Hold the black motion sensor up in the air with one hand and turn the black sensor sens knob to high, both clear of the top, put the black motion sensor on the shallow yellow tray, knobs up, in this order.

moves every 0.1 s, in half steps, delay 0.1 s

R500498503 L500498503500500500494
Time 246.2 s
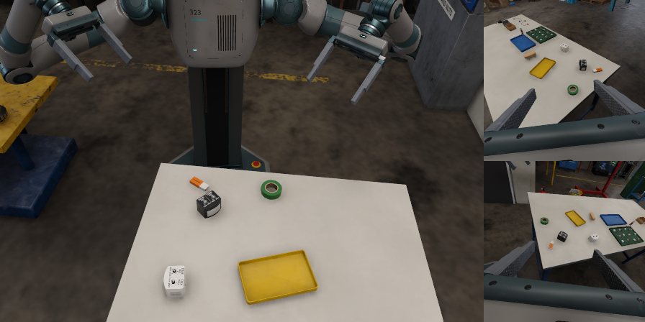C546 R420638466567558453451487414128e328666517 L564648461446560441425497566128e645660550

R505506494500502500500 L498500499
R514516481501504498500 L495502494503498502490
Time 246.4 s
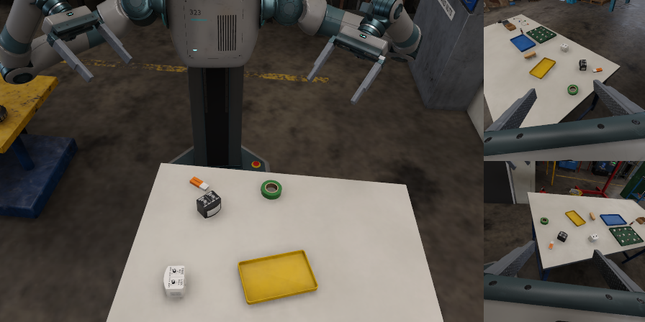C546 R420638466566558453450487414128e328666517 L564648461446560441425497566122e645660550

R530532457503506500500 L488504486506494505500
R546546429504510498495 L482506477510490507494
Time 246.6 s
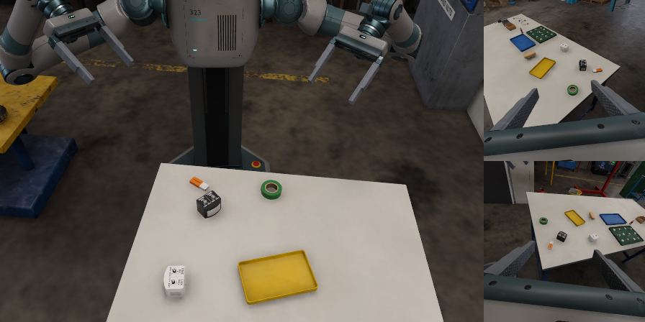C546 R422640463566558452449488415128e329667515 L563649460446560441424495565116e646659550

R559558412504512498500 L478506469511488508500
R568568403504514498494 L477506468513488510494
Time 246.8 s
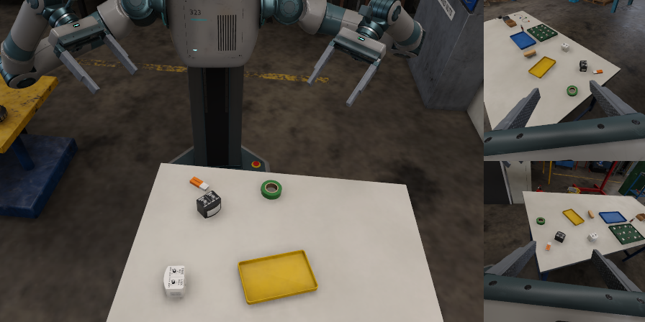C546 R426645456565559451446490416123e332669510 L561650457446561441422491562110e646654548

R574574408502514497500e574560425 L476506465513488510500
R581578416502514497495 L474506465513488510494
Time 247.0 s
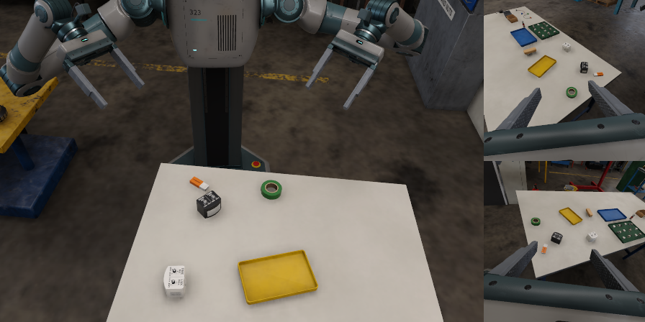C546 R432651447563559450443491418117e337674504 L559650454447562442420487559104e646653544

R585582427502514497500 L474506465514486508500
R588588436504514498495 L474506465514486508494
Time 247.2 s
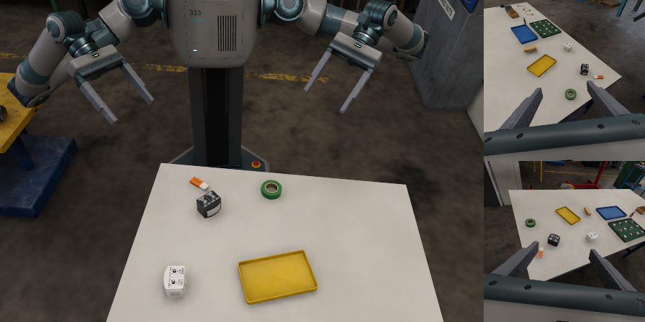C546 R439658441562559448440492420112e344680498 L557651451447563443419482555098e644656538

R588592446504514498500 L474506465514486508500
R591596456504514498494 L474506465514488511494
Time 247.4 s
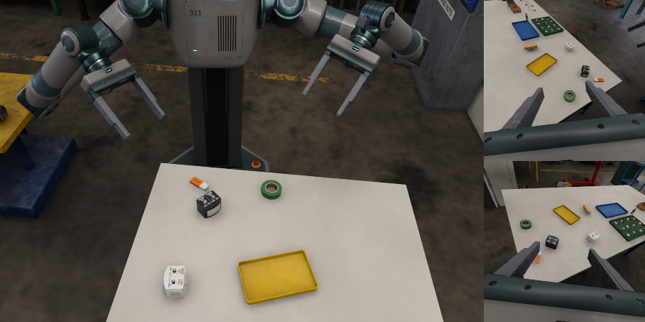C546 R447666435560560447437494422107e351686494 L555652448448564443417478551092e642658531

R590600463504514498500 L474506465514488511500
R592604471504514498495 L474506465513488510494
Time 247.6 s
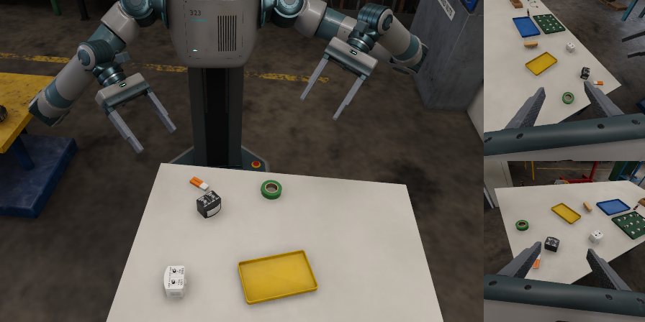C546 R452672433559560446435495424101e354689493 L553652446448565444416474548086e641659529

R588608476504514498500 L474506465514486508500
R586610482502514497500 L474506465514486508500
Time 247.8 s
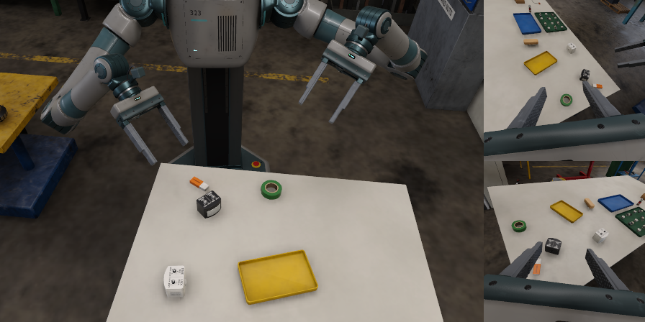C546 R460681430557560444432496427096e362695492 L551653443448565445415470544080e639660523

R575606484502514497500 L474504465514486508500
R564598485504514498500 L474506465513488510500
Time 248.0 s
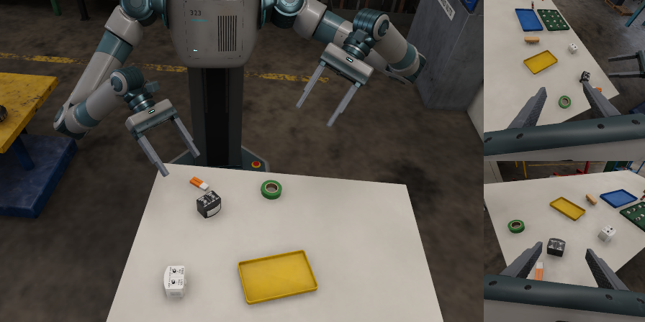C546 R469692428555561442429498430096e372706493 L549654439449567446414465538080e635662516

R545578486504512498500 L478504469511488508500
R530556487503510500500 L482504477510490507500
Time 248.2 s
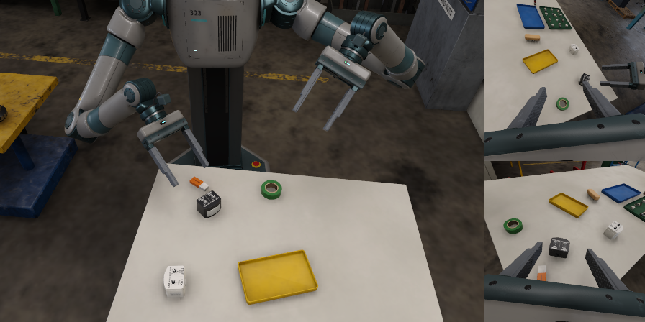C546 R473700426553561441426499433096e378711495 L547654436449568447414462534080e633662512

R515534494501506498500 L488502486
hold
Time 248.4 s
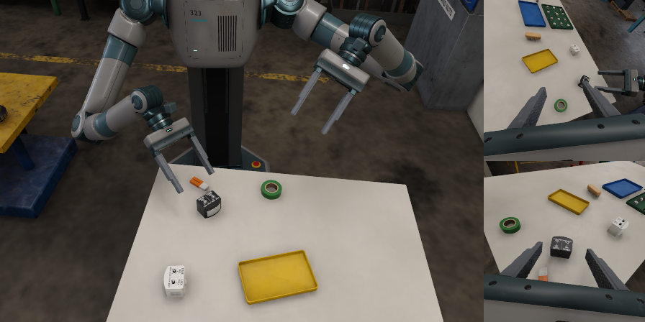C546 R475703425552561440425500434096e380713496 L546655434449568447414460531080e631663510

R502504501 L496498499
hold
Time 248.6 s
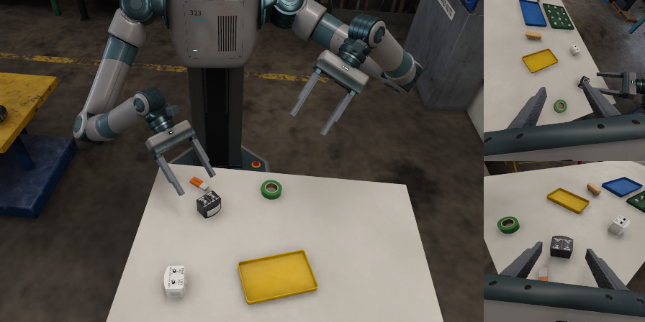C546 R475704425552561440424500435096e380713497 L546655434449568447414459530080e631663509

hold
hold
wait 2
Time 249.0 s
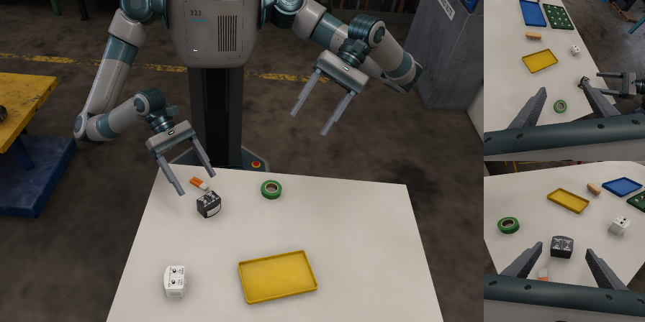C546 R475704425552561440424500435096e380713497 L545655433449568447414459530080e631663509

R498498503 L496496505
R498496503
L496496505
L498496503
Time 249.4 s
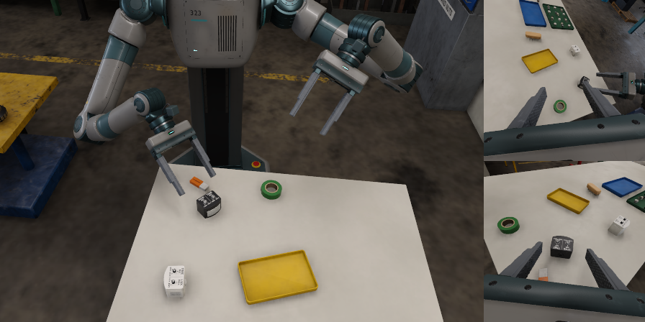C546 R475704425552561440424500435096e380713497 L545655434449568447414459530080e631663509

hold
hold
R499500502
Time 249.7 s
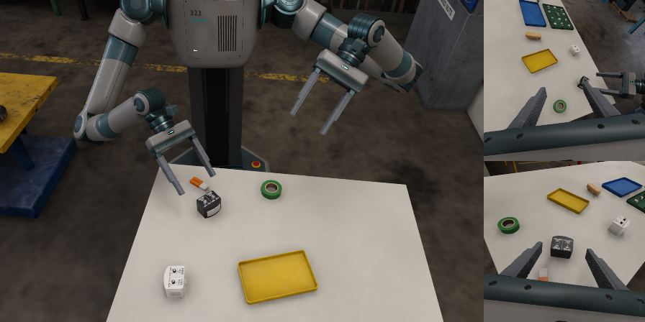C546 R475704425552561440424500435096e380713497 L545655434449568447414459530080e631663509

R504510498
R512522491500502500497
R523542482
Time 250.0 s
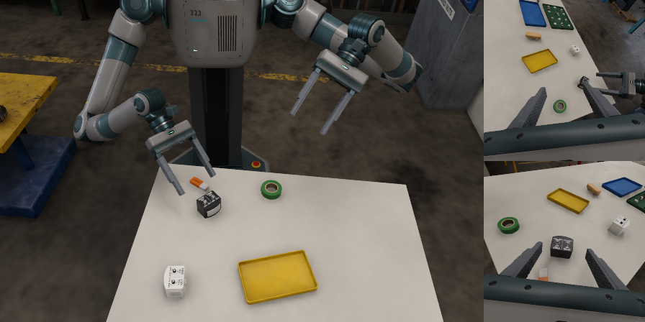C546 R476705425552561440424500435096e381714497 L545655434449568447414459530080e631663509

R531556476500500500495
R532560474
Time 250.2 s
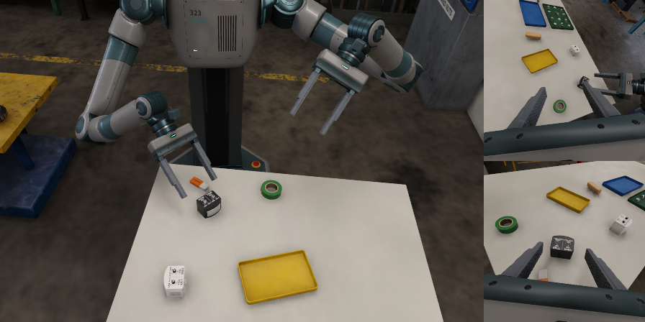C546 R478708423551561440424500435088e383716498 L545655434449568447414459530080e631663509

R528556476500500500494
R520542483
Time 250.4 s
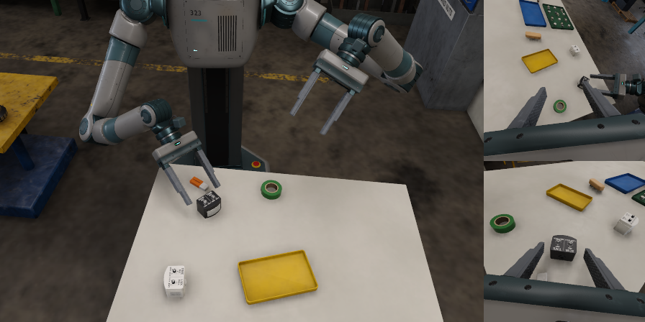C546 R481714421551562440424500435082e385718499 L545655434449568447414459530080e631663509

R512528487
hold
